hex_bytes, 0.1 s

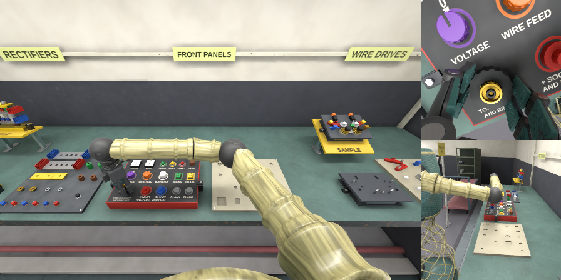R -391 623 452, 0 100 0, 73 0 -69, 53. Base. Head -12 38. Camera 1498, 0 61 79, 100 0 0

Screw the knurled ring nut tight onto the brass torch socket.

800800800800802A149B9800800800800800
